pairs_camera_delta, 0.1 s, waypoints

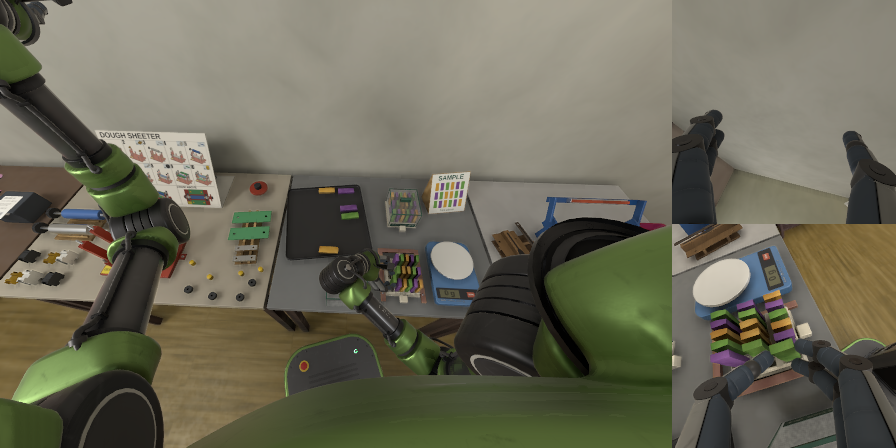R 172 173 712, 67 48 57, -25 87 -43, 20, tips 0 -20 145, 12 20 147, -12 15 146. L -499 -397 321, -39 -89 24, -22 34 91, 126, tips 0 75 145, 12 -74 147, -12 -74 147. Base. Head -14 57. Camera 781, 0 -54 -84

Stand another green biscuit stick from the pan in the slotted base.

R: position x=+0 y=+5 z=+4 rotation rx=+2.0 ry=+0.0 rz=+0.0 grip=-16 thumb thumb_x=+0 thumb_y=+3 thumb_z=-1 index index_x=+0 index_y=-7 index_z=-2 middle middle_x=+0 middle_y=+0 middle_z=+0 | L: position x=+0 y=+0 z=+0 rotation rx=-0.4 ry=+0.1 rz=-0.1 | base forward=+0 left=+0 turn_left=+0.0 | head pan=+0.2 tilt=+0.0
